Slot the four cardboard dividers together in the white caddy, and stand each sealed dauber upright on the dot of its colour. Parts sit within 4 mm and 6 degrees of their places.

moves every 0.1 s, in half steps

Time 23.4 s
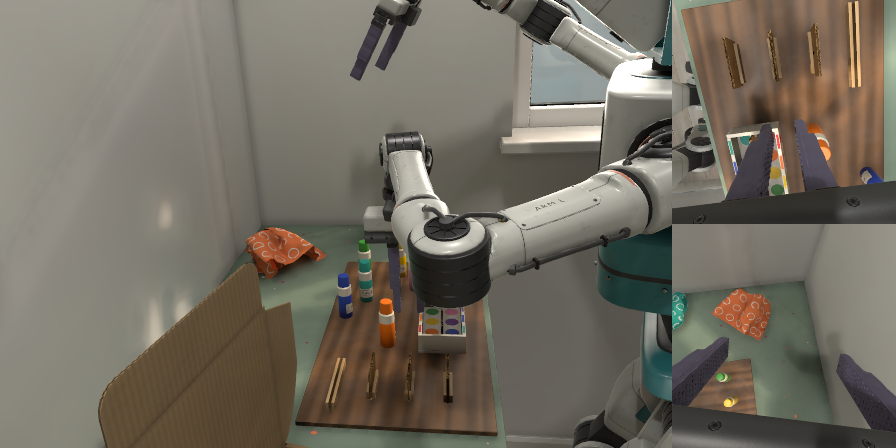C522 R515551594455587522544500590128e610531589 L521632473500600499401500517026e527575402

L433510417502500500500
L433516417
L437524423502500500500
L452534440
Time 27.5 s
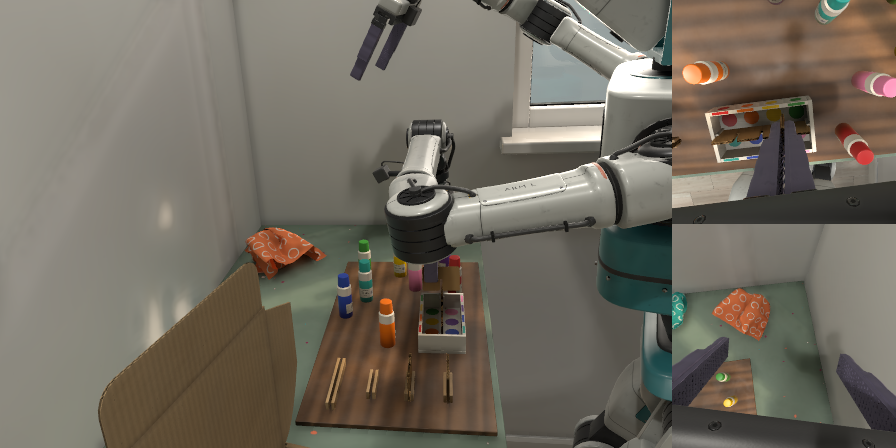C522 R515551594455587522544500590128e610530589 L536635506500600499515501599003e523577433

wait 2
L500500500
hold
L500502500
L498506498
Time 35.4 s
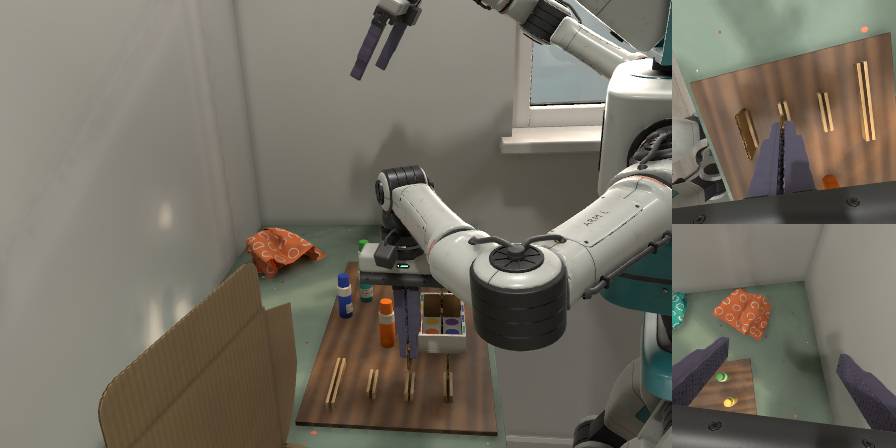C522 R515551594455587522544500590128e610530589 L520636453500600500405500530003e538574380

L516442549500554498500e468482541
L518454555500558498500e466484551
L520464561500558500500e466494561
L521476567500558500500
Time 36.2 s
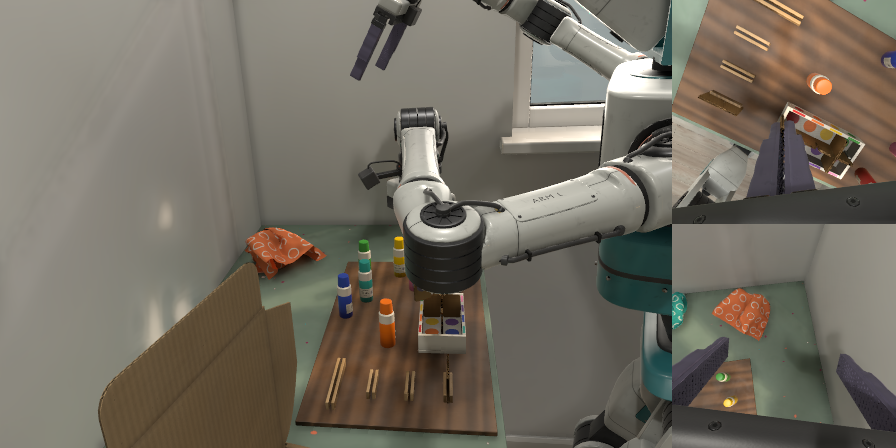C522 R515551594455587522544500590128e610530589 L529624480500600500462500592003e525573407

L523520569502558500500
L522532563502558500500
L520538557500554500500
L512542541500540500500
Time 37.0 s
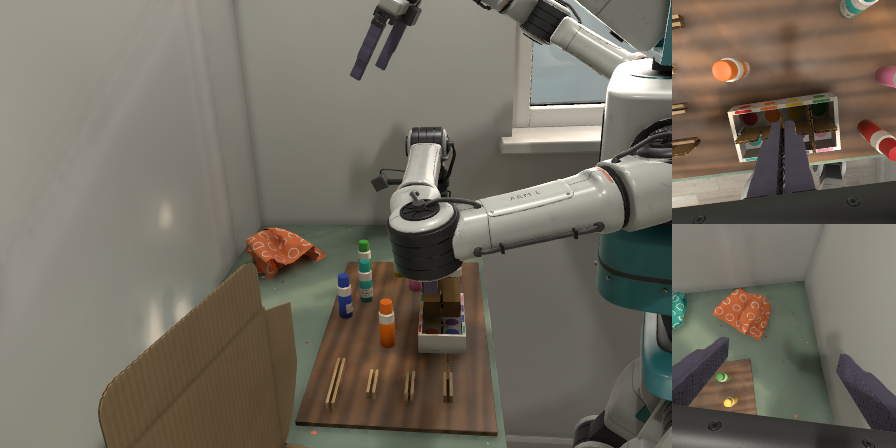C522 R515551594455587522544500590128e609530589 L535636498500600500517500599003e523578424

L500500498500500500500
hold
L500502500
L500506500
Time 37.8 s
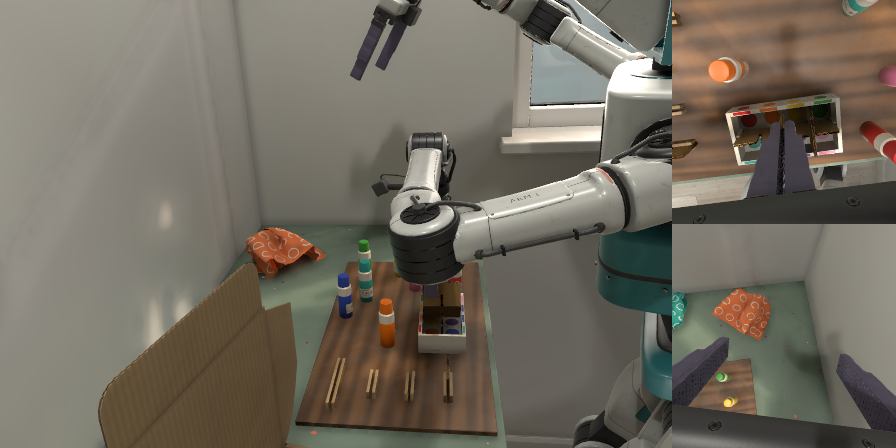C522 R515551594455587522544500590128e610530589 L535638498500600500517500599003e523579423

L500512500
L498512500
L498510500
L500510500
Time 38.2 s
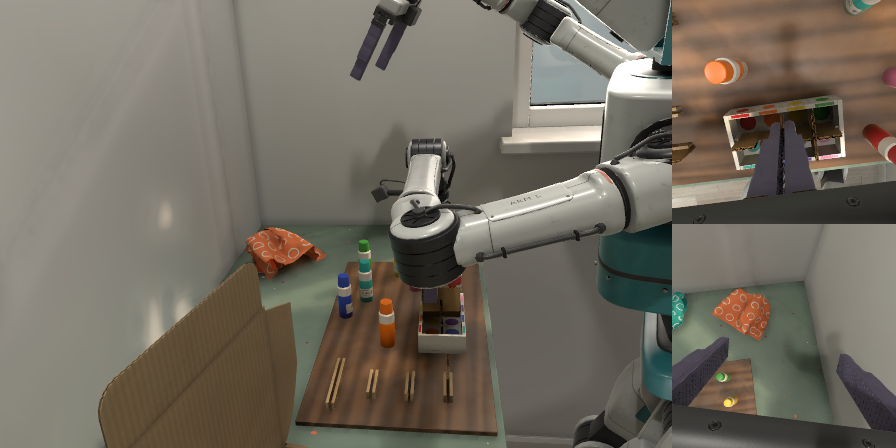C522 R515551594455587522544500590128e610530589 L535641497500600500517500599003e524581423

L500512500
L500512500
L500512500
L500512500
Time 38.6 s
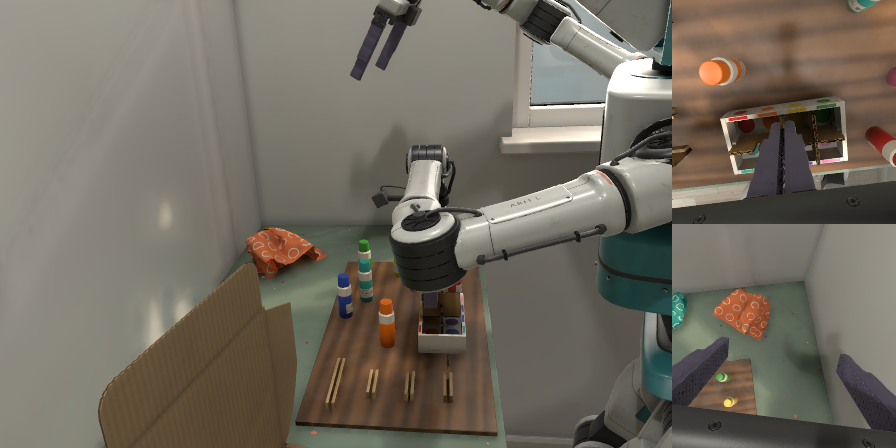C522 R515551594455587522544500590128e610530589 L535644498500600500517500599003e524582423

L500510500
L500510500
L500512500
L500512500
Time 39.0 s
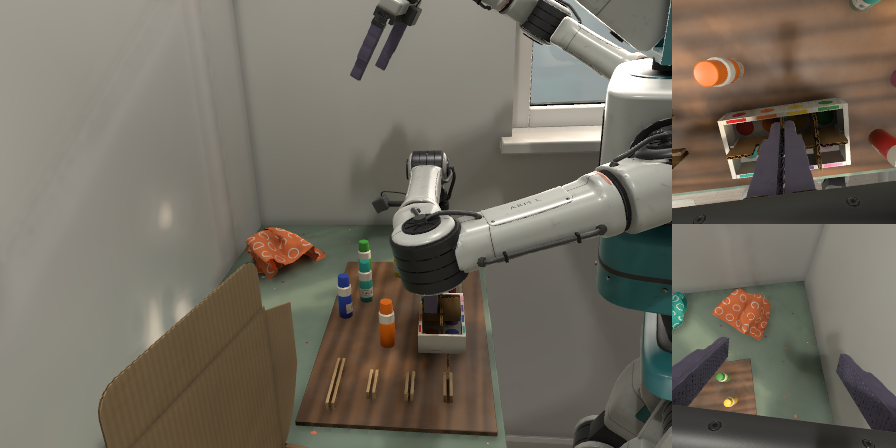C522 R515551594455587522544500590128e610530589 L535646497500600500517500599003e524583423

L500510500
L500510500
L500512500
L500512500
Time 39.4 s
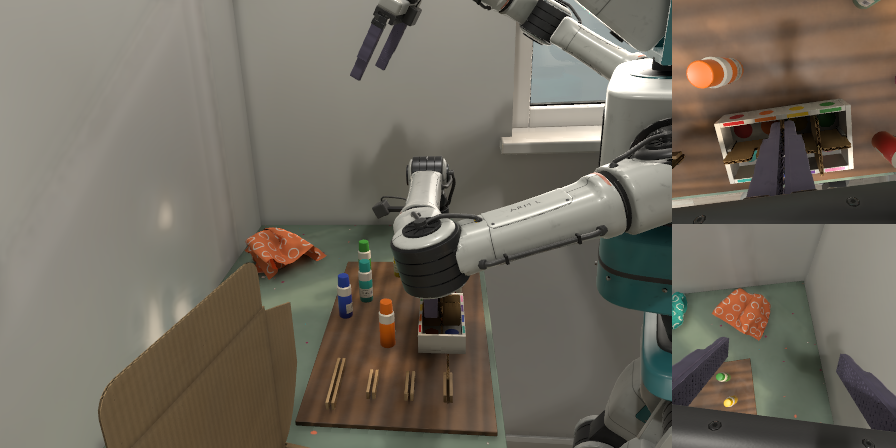C522 R515551594455587522544500590128e610530589 L535649498500600500517500599003e524584423

L500508500
hold
hold
L500502500500500500511
hold
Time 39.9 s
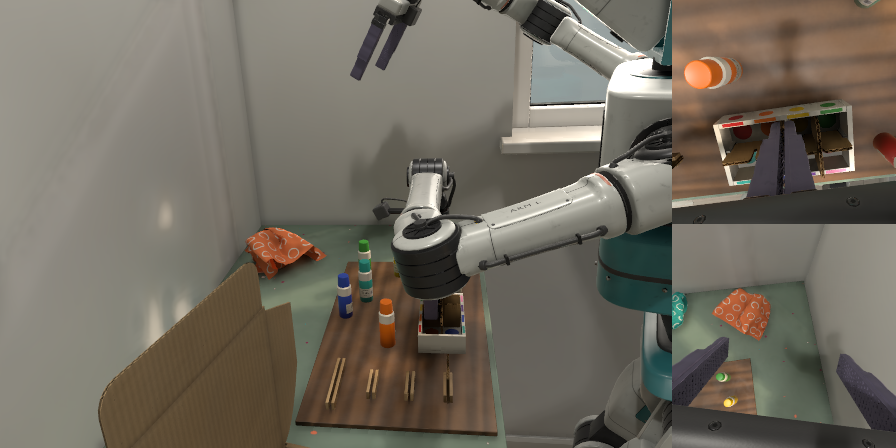C522 R515551594455587522544500590128e610530589 L535649498500600500517500599003e525584423

hold
hold
L500492500500498500500
L500464500500494500500
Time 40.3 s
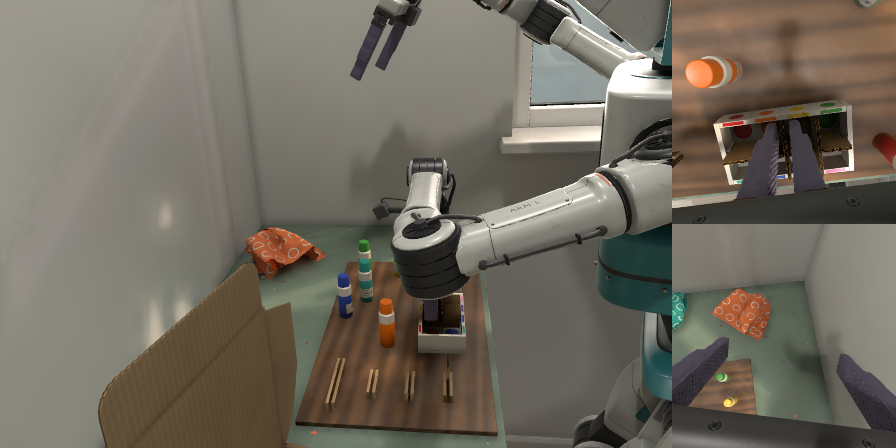C522 R515551594455587522544500590128e610530589 L535648497500600500516500599014e524584423

L500436500500484500512
L500418496500464500500
L501412484500446500500
L500420460500438500500e495446468
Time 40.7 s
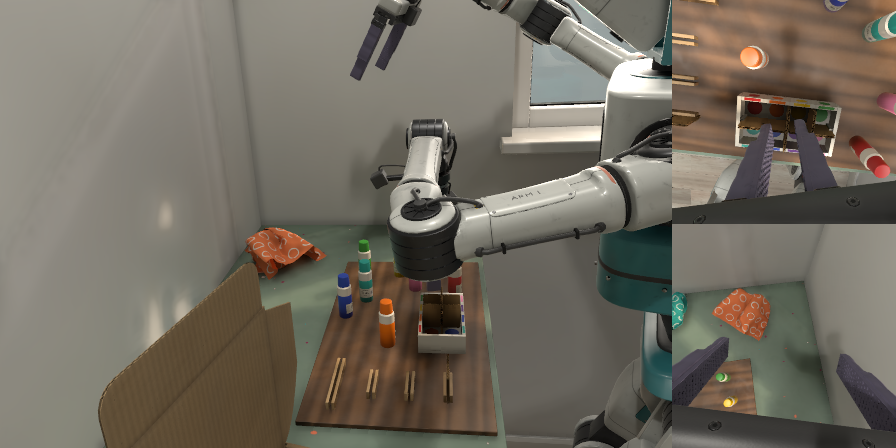C522 R515551594455587522544500590128e610530589 L535630495499600500485500599026e523577422

L499438436500438500500e500444438
L497464418498438498500e509466418
L498488408498438498500
L498498404498438500500
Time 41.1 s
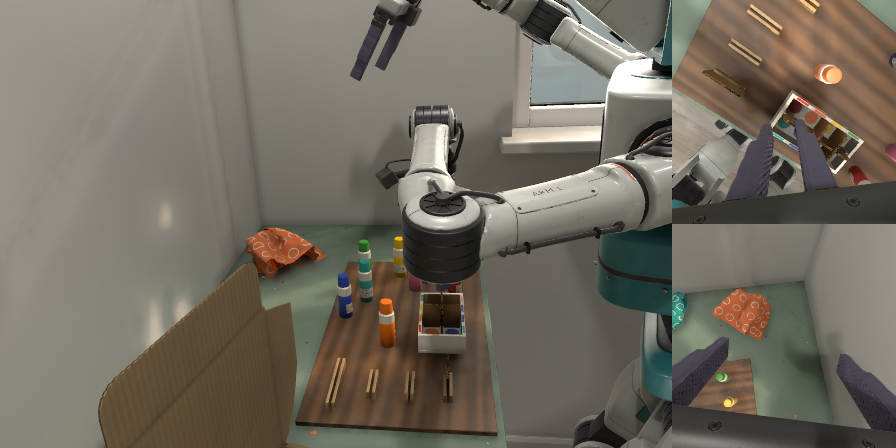C522 R515551594455587522544500590128e610531589 L534623476500600500441500581026e525569405

L498506402498440500500
L498518406500440500500
L498530410500438500500
L497548418498438498500
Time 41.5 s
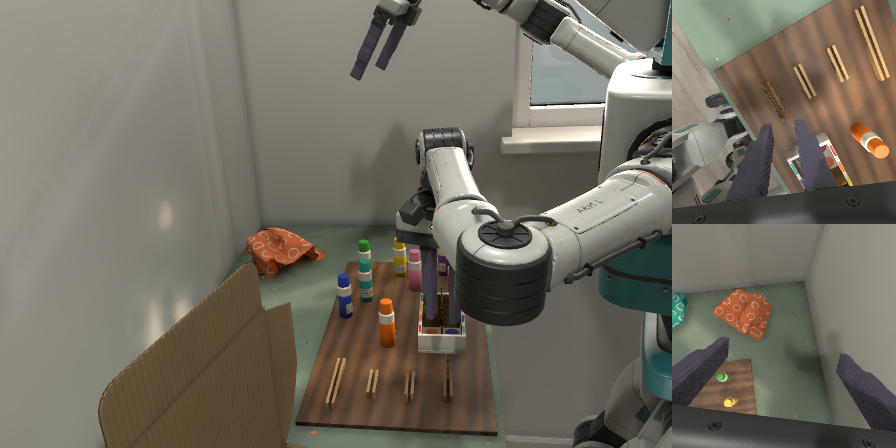C522 R515551594455587522544500590128e610531589 L534628456500600501411499545026e536570383

L499560434498442498500
L500562456498456500500
L499552476498474500500
L498530492498488500500
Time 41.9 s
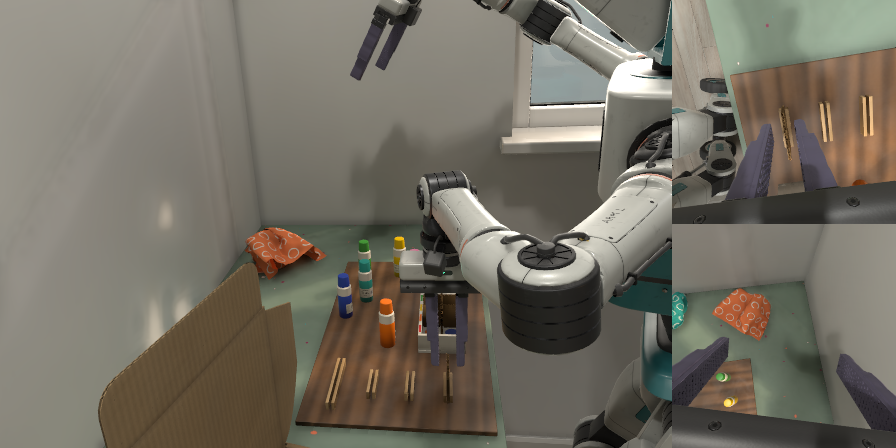C522 R515551594455587522544500590128e610530589 L534641447501600500402501518026e544572373

hold
hold
L500502500
L502522500
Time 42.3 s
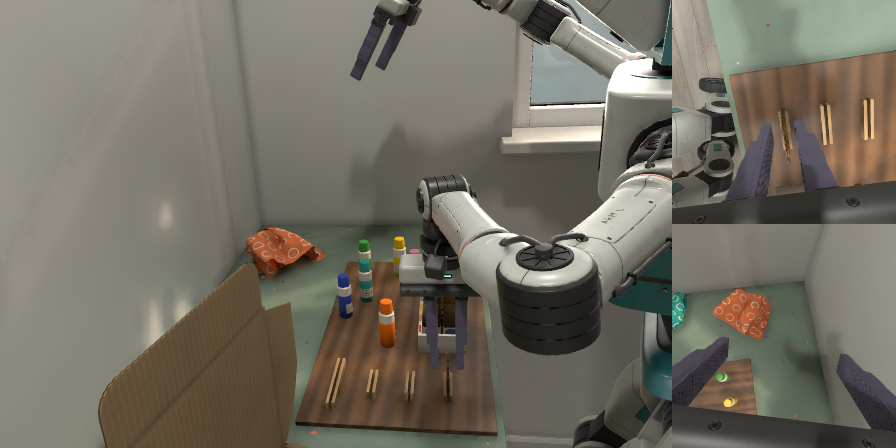C522 R515551594455587522544500590128e610530589 L533641447500600500401500517026e544572373

L502542500
L500546500
L500538500
L500520500
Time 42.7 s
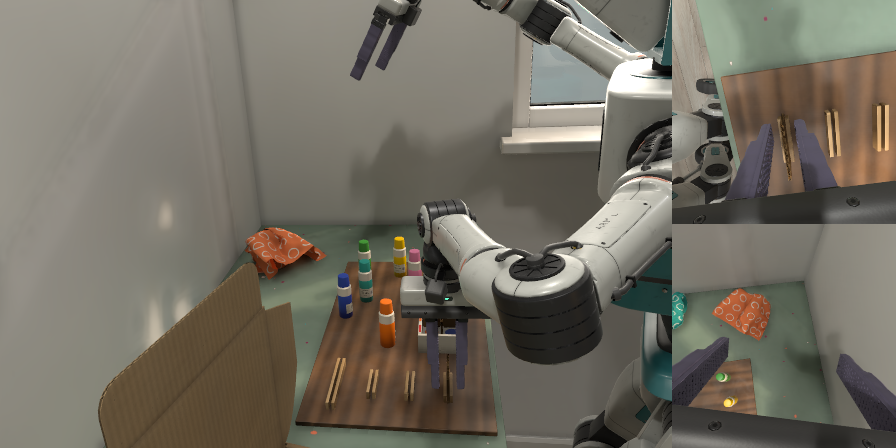C522 R515551594455587522544500590128e610530589 L534650447501600499402501517026e544575373

L500506500
hold
L500500500500500502474
hold
hold
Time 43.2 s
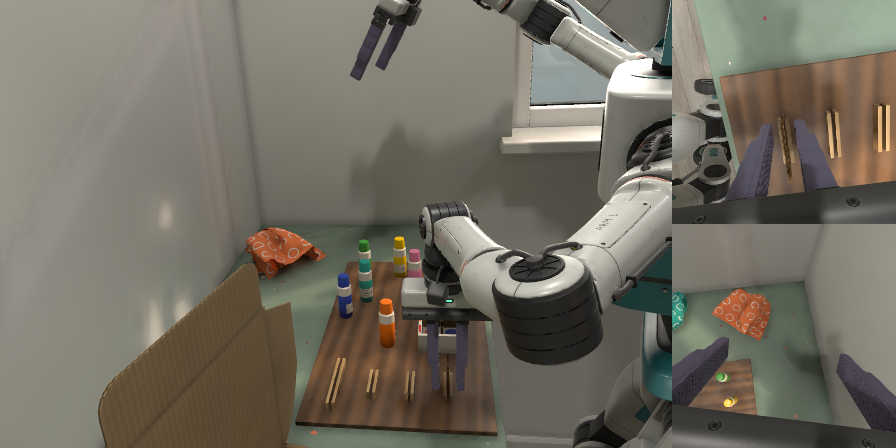C522 R515551594455587522544500590128e610530589 L534651447500600499402500517026e544575373

hold
hold
hold
hold
hold
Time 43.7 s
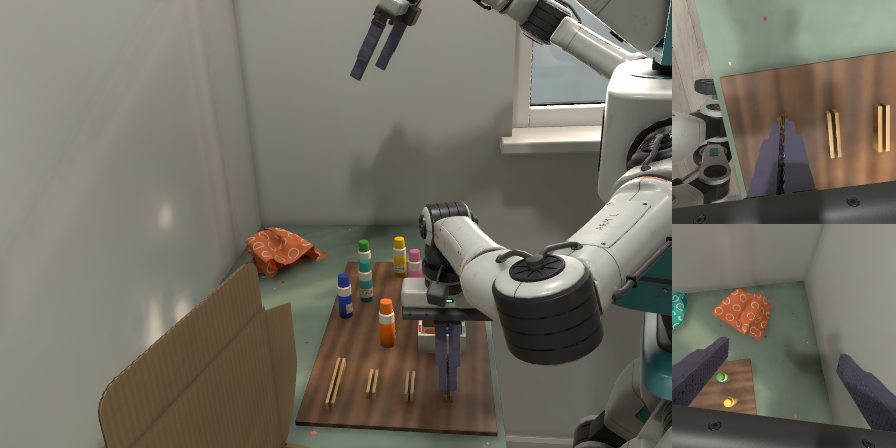C522 R515551594455587522544500590128e610530589 L534651447500600499402500517003e544575373

L500470500
L500442502502504500500
L502432508500516498500
L499434516500532498500
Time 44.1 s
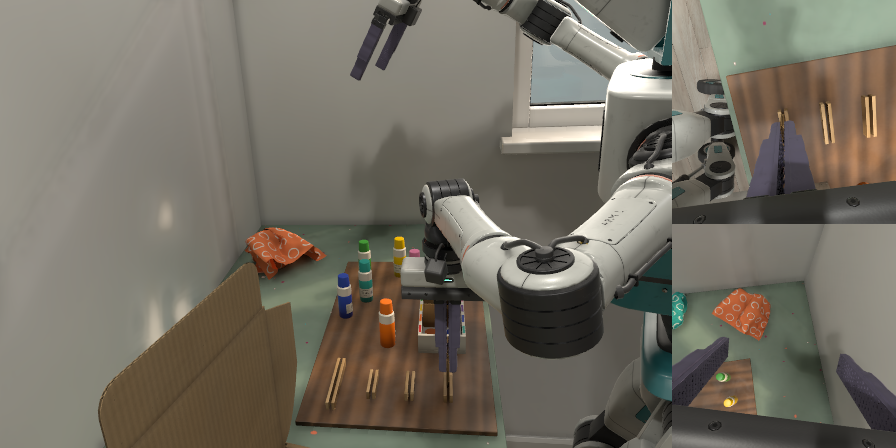C522 R515551594455587522544500590128e610530589 L534641448500600500403500523003e544573373

L499448532500546500500
L500466544500554500500
L500482550500558500500
L498492554500558500500
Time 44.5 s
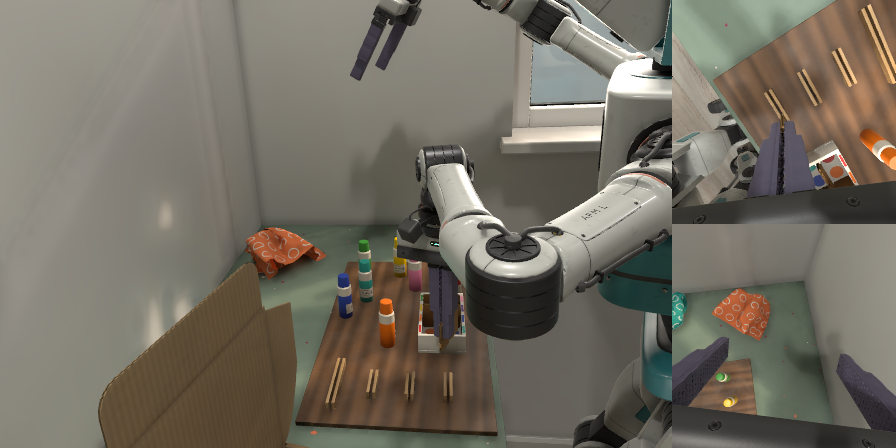C522 R515551594455587522544500590128e610530589 L534632457500600500419500558003e537573382

L500498556500558500500
L500500556500558500500e468500559
L500500556502558500500
L500502556502556500500
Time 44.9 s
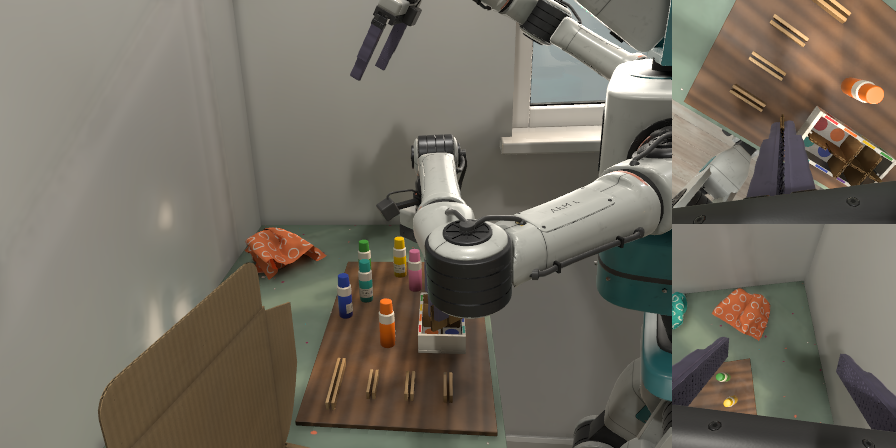C522 R515551594455587522544500590128e609531589 L534632469500600500452500588003e530574394

L498502556502556500500
L500502556500558500500
L500504554500558500500
L500508552502554500500
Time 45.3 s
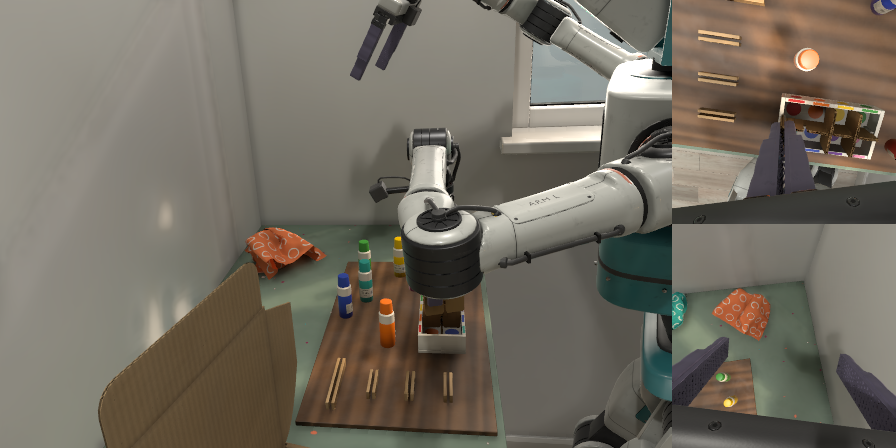C522 R515551594455587522544500590128e609531589 L534632480500600499489501599003e525575407

L500514542502542500500
L501520530500528500500
L499514516
L500504504502504500500
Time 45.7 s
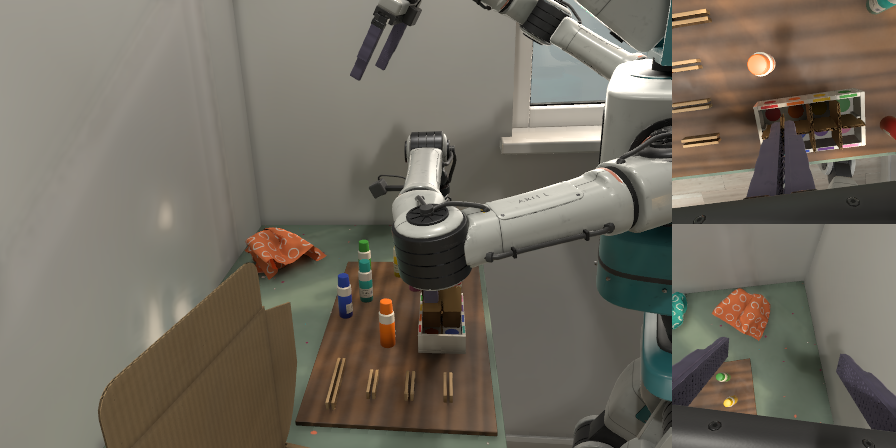C522 R515551594455587522544500590128e609531589 L533636489500600499517501599003e524576414

L500500500
hold
hold
L498502500
L498506500
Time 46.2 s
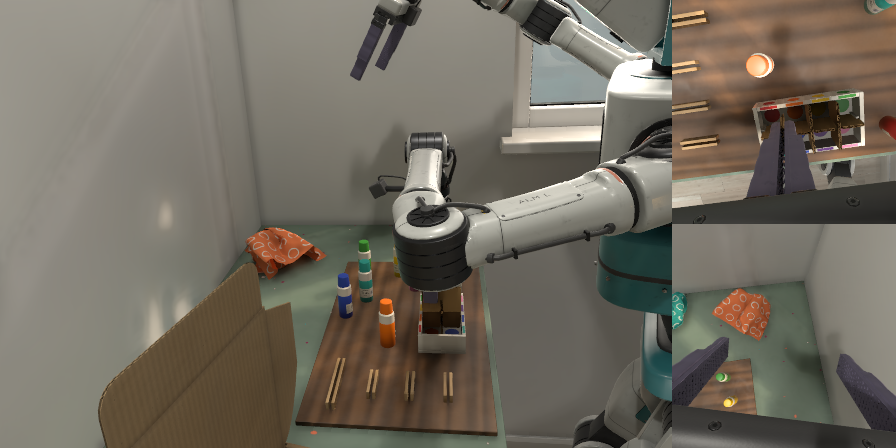C522 R515551594455587522544500590128e609531589 L533636489500600500517500598003e524577414

L500510500
L500510500
L500510500
L500512498
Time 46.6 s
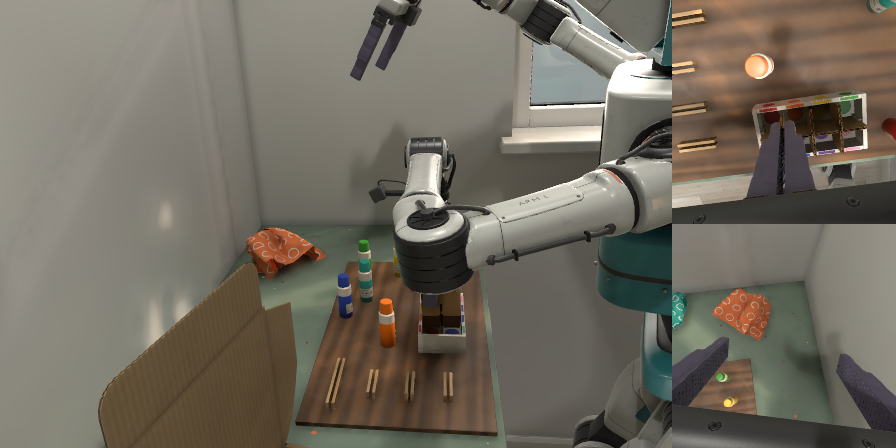C522 R515551594455587522544500590128e609531589 L533638489500600500517500598003e524578414

L500512498
L500512500
L500512500
L500510500
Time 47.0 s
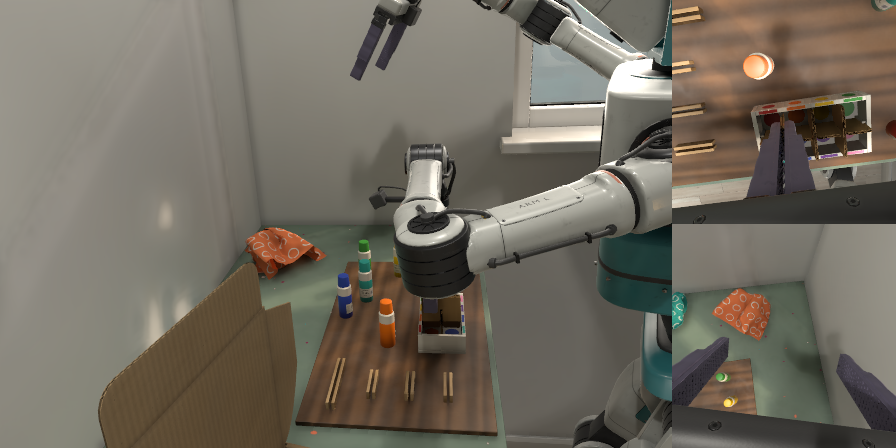C522 R515551594455587522544500590128e610531589 L533641488500600500517500598003e524579413

L500510500
L500512500
L500512500
L500510500
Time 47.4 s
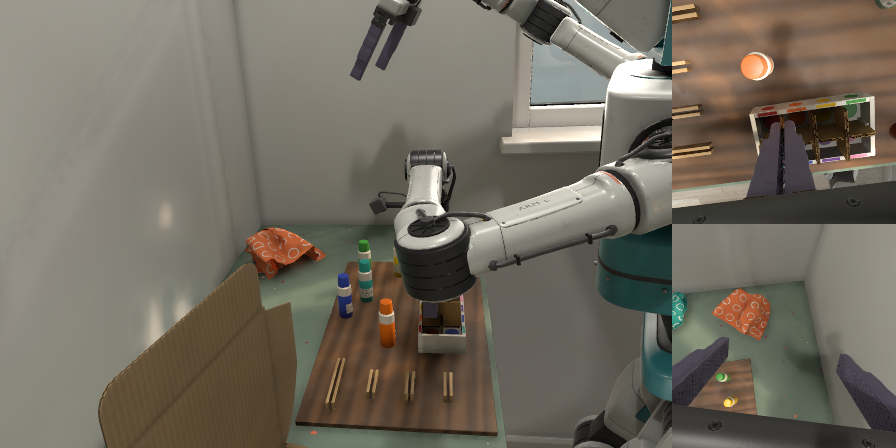C522 R515551594455587522544500590128e610531589 L533643488500600500517500598003e525580413

L500510500
L500512500
L500512500
L500510500
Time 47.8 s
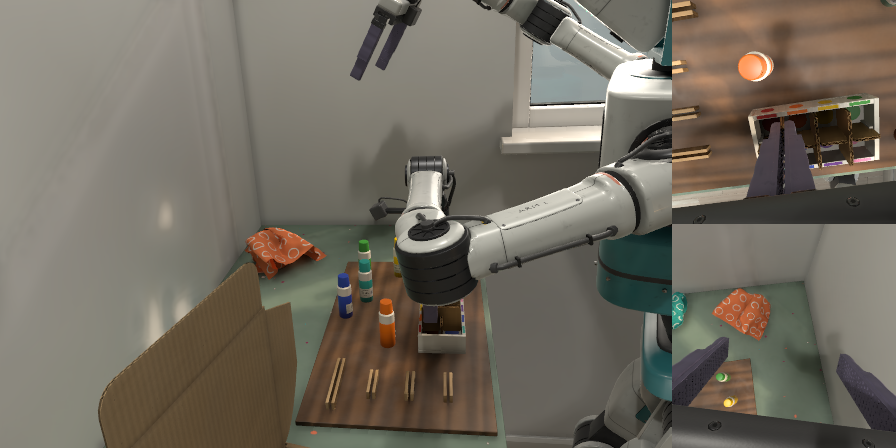C522 R515551594455587522544500590128e610531589 L533646488500600500517500598003e525581413

L500510500
L500512500
L500512500
L500512500
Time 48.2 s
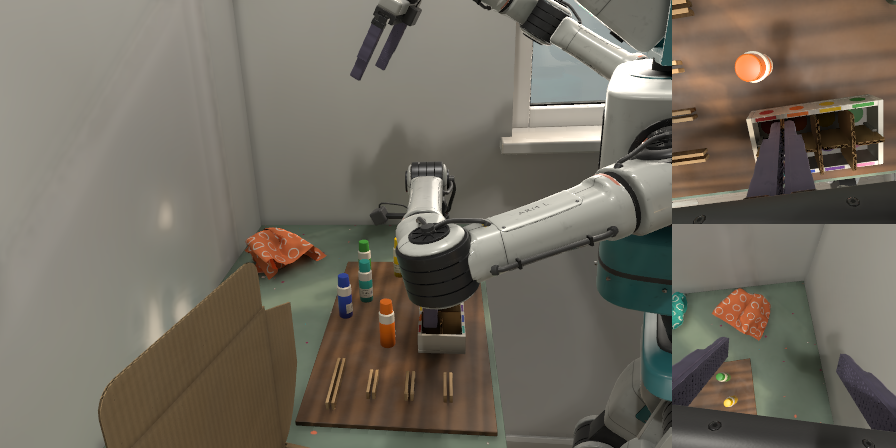C522 R515551594455587522544500590128e610531589 L533648488500600500517500598003e525582413

L500508500
L500504500
hold
hold
L500500500498500500511
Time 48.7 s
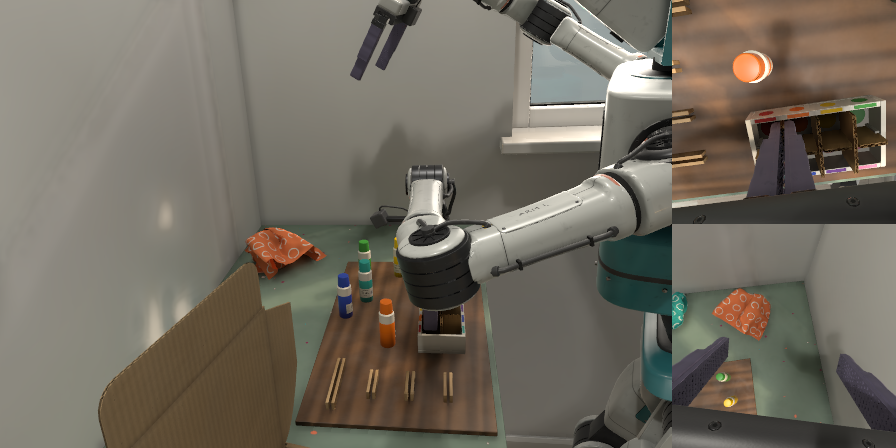C522 R515551594455587522544500590128e609531589 L533649488500600500517500598003e525583413

hold
hold
hold
hold
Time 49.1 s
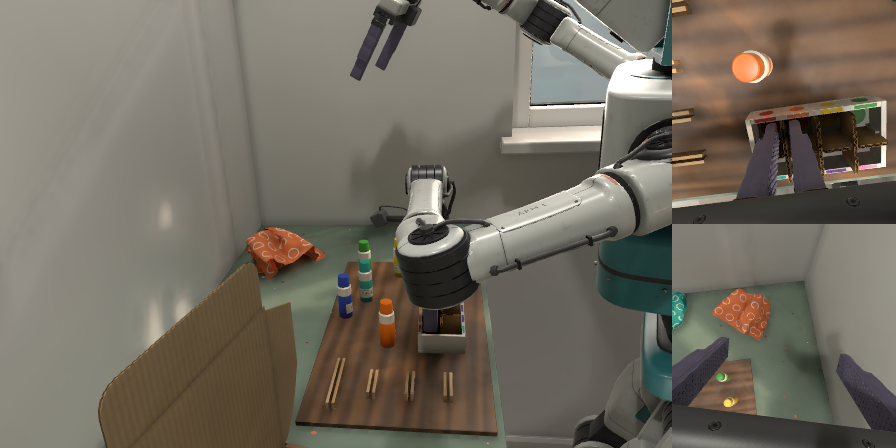C522 R515551594455587522544500590128e609531589 L533649488500600500517501598014e525583414

hold
L500486500
L500458500502502500500
L500432502502510502530
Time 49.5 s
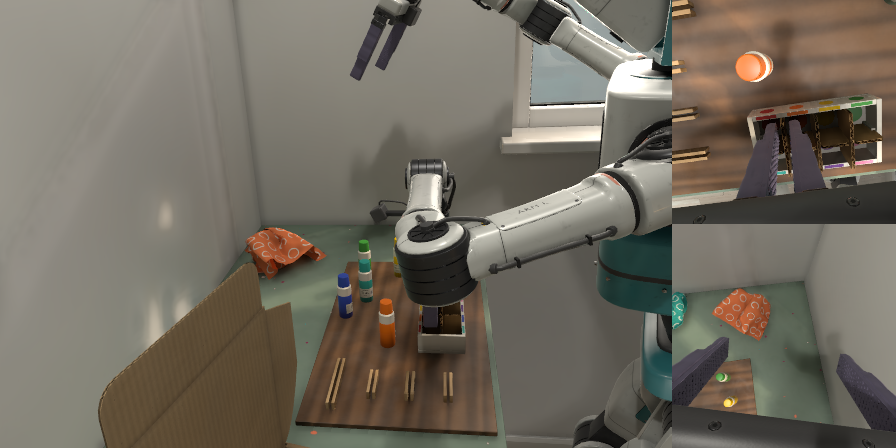C522 R515551594455587522544500590128e609531589 L533645488500600500518500598014e525581413

L500414504502520506500
L493420522502524506500
L480444551502526506500
L469470577502528506500
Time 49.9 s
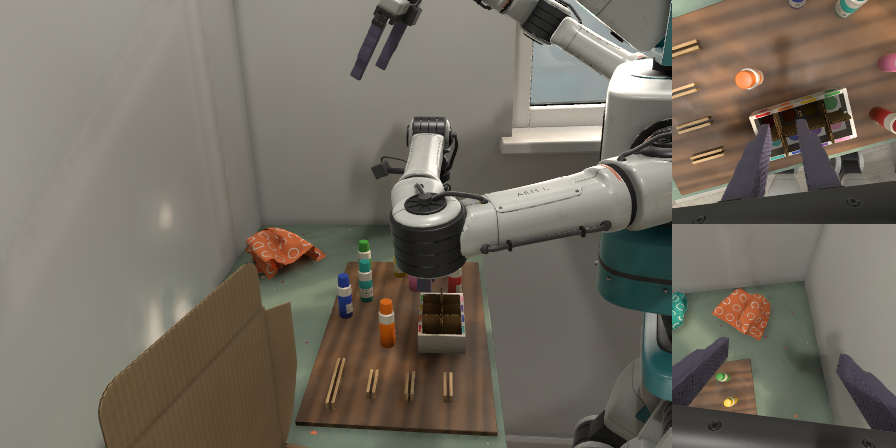C522 R515551594455587522544500590128e610531589 L531629494495600502534500594041e523573419

L464488589502528506500
L462498589504528508500
L462502589506526508500
L462502591506526508500
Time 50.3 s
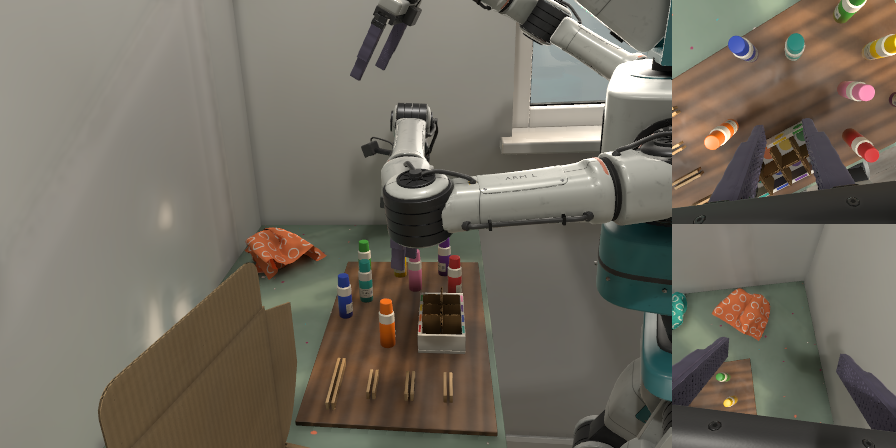C522 R515551594455587522544500590128e609531589 L523627513491599505553500585044e523571435

L462502593506528506500
L462502593508528506500
L462504591508526508500
L462506591508526508500
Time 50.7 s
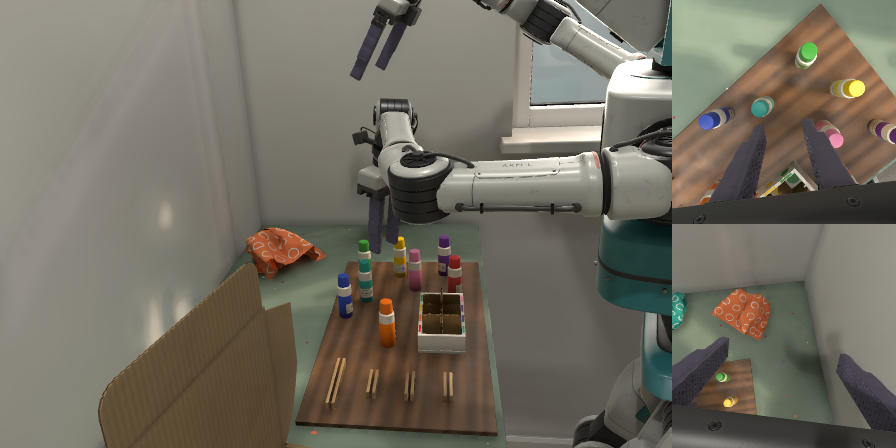C522 R515551594455587522544500590128e609531589 L516627531489599510568500573044e526570451

L462508591508528506500
L465510581508524504500
L471512565504516504500
L482510541502508502500
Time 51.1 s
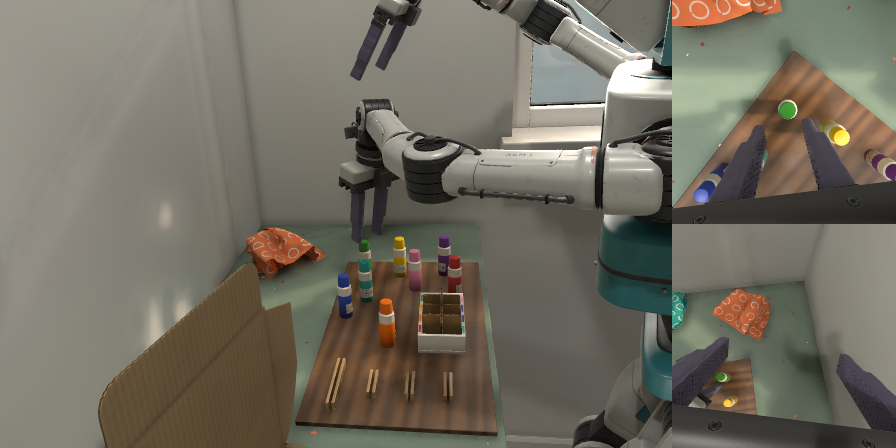C522 R515551594455587522544500590128e609531589 L508629550489598516581500559044e533569466

L491506518502502502500
hold
hold
hold
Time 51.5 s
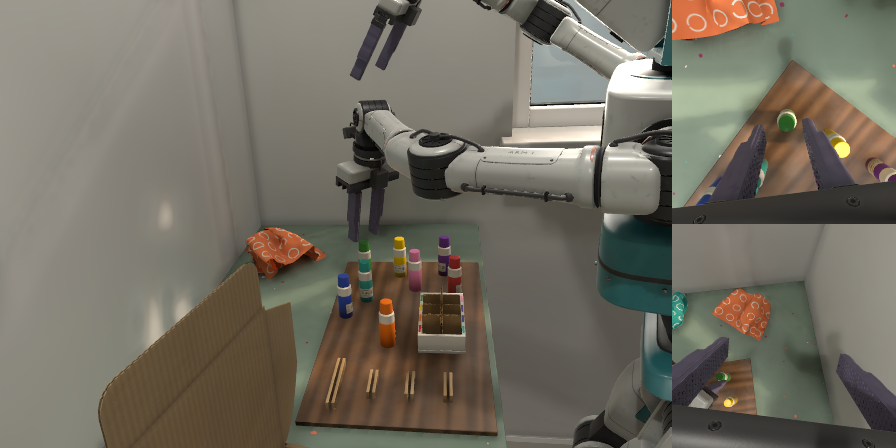C522 R515551594455587522544500590128e609531589 L507630552488598517582500558044e534569468

L502524502
L504544504
L504540502
L502524500
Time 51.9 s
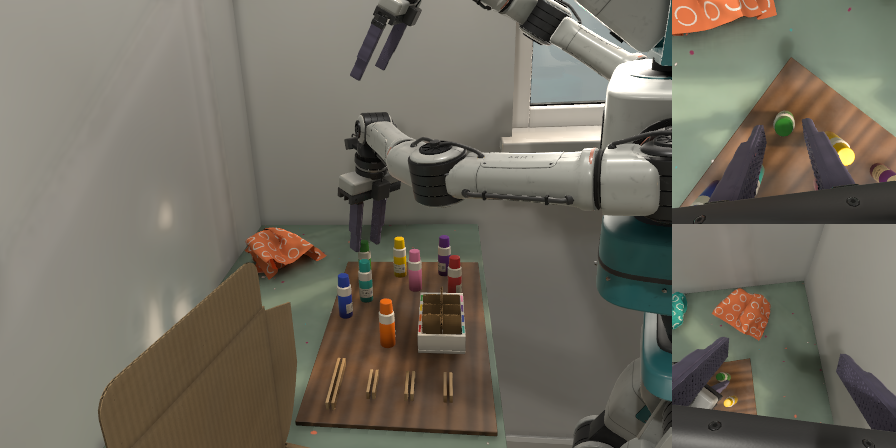C522 R515551594455587522544500590128e609531589 L508637553488598517582500558044e535572469

L500510500
hold
hold
L500500500500500500474
hold
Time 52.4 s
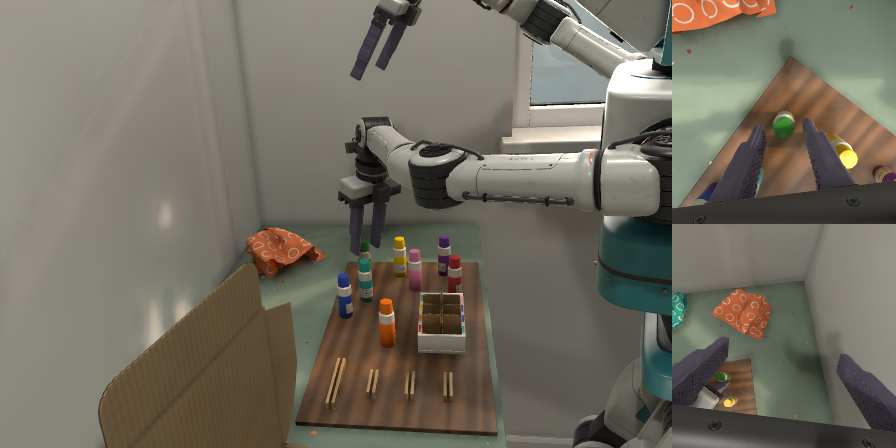C522 R515551594455587522544500590128e610531589 L508638553488598517582500558044e535573469

hold
hold
hold
hold
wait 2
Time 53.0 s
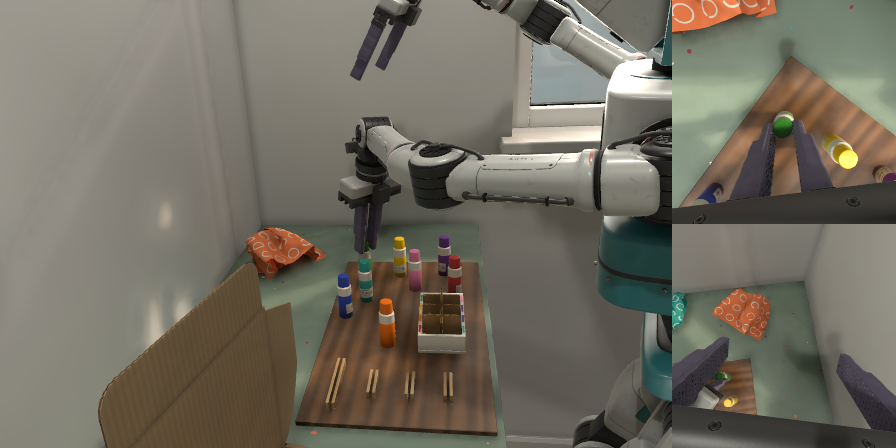C522 R515551594455587522544500590128e609531589 L508638553488598517582500558022e535573469

L502472498
L506446492
L517430475
L530432457
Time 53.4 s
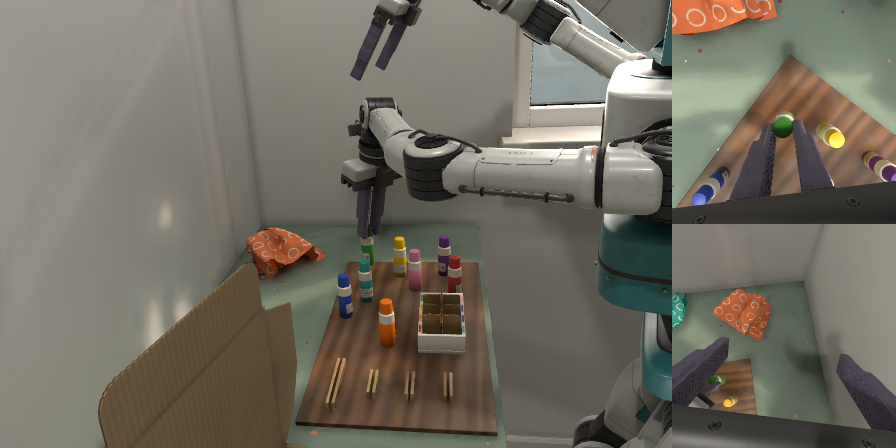C522 R515551594455587522544500590128e610531589 L510628551487598517582501558022e532569465

L540440442
L547456432
L551474426
L555486424
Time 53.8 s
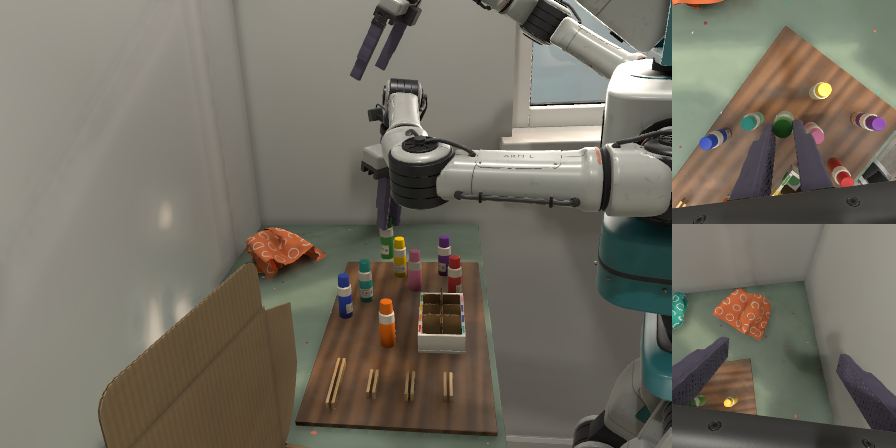C522 R515551594455587522544500590128e610531589 L521618534487598517582501558022e526565450

L555494422
L555502422
L555510422
L553518426
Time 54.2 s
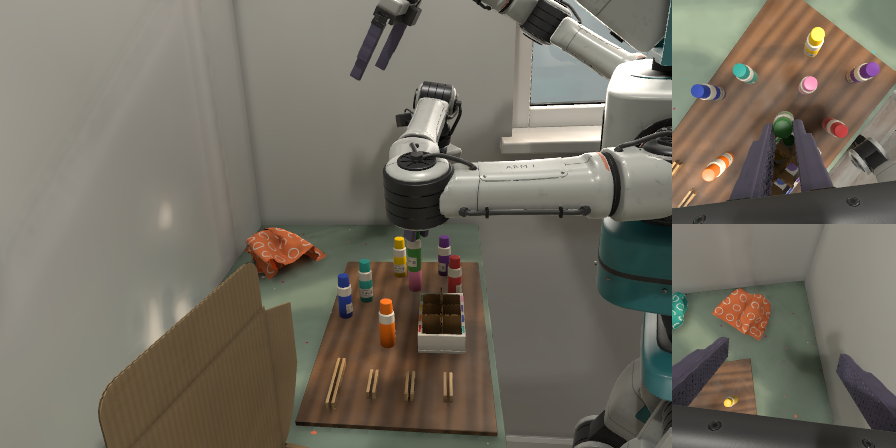C522 R515551594455587522544500590128e610531589 L533619518487598518582500558022e522566435

L542524440
L530524459
L517516479
hold
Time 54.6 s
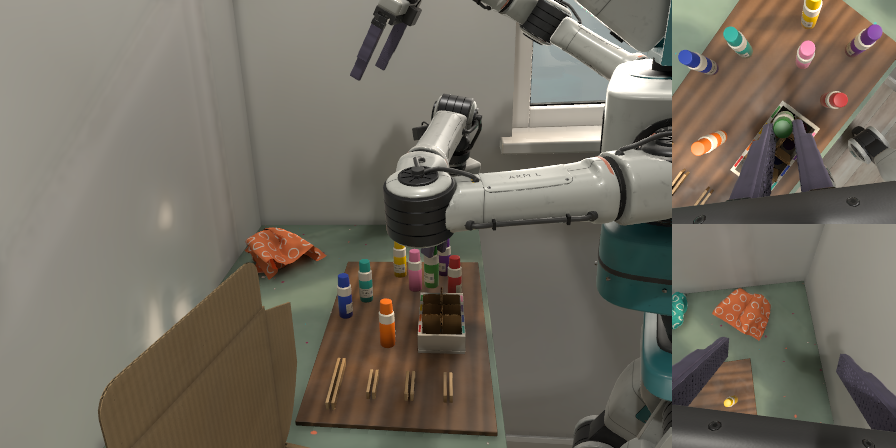C522 R515551594455587522544500590128e610531589 L538623510488598517582500558022e522569428

hold
hold
L498524500
L498548500498500502500
L498556500
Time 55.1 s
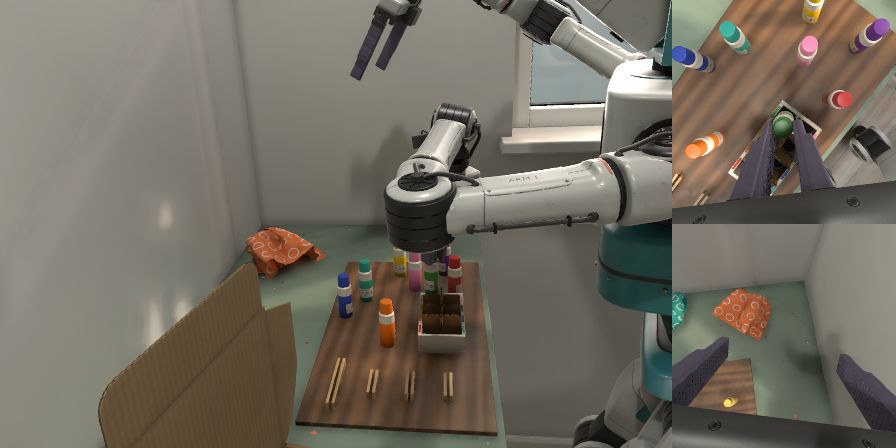C522 R515551594455587522544500590128e610531589 L538628510488598516582501558022e522571428

L500550500
L500538500
L500524500500500500510
L500510500500500500508
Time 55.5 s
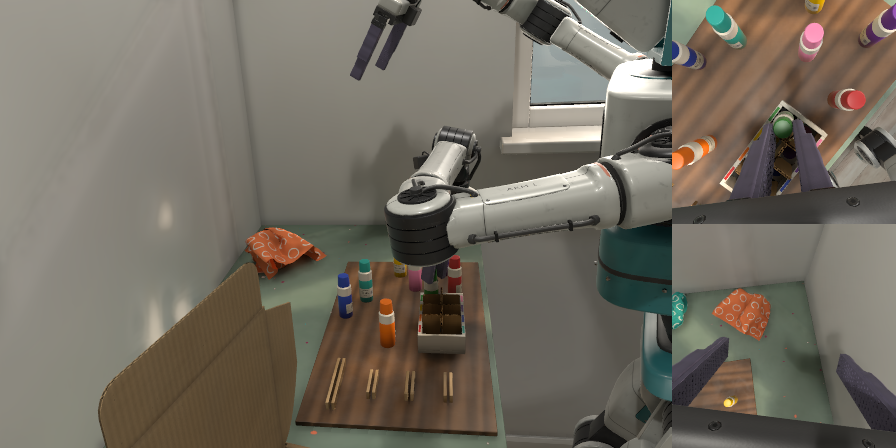C522 R515551594455587522544500590128e609531589 L538636510487598516582501558022e523576428

hold
hold
hold
hold
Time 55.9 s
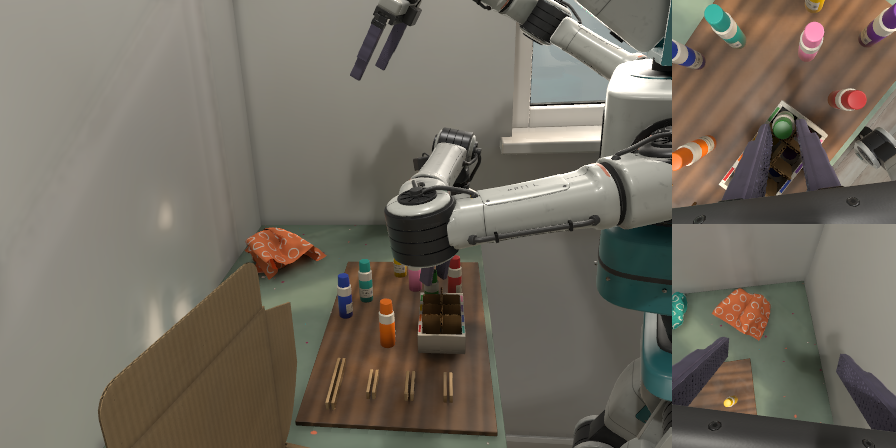C522 R515551594455587522544500590128e609531589 L538637510487598516582501558030e523576428

hold
hold
L500468500
L500438504500500498515
L497422524494500494500
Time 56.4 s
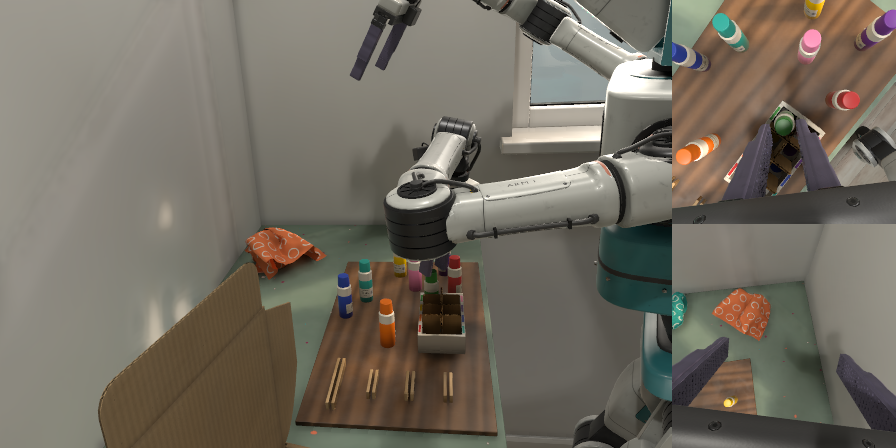C522 R515551594455587522544500590128e609531589 L538630510488598516582501558030e522572428

L492424548488500492500
L489448574486500489500
L486478592486500489500
L484512595486500489500
